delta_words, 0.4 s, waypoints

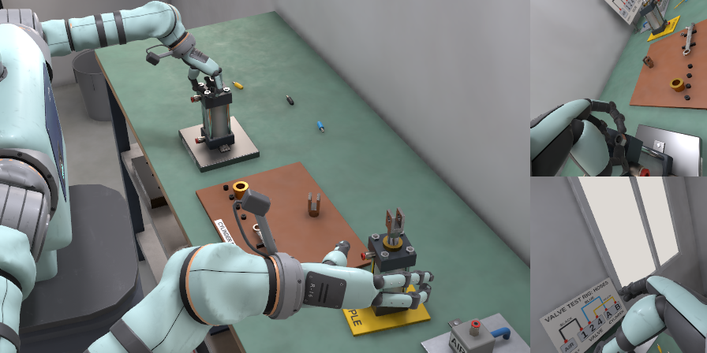R 112 575 566, 56 39 73, 80 -4 -59, 81, tips 13 -10 103, 18 89 104, 3 90 105. L -153 902 1432, 1 100 0, -98 1 20, 3, tips 7 -27 91, 23 -48 91, 6 -38 58. Base. Camera 1066, -2 62 78, 100 3 0

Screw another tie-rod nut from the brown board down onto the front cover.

R right 0 tipaway 0 L right 0 tipaway 0 open 6t508504500i493495500m500500499 B500500500
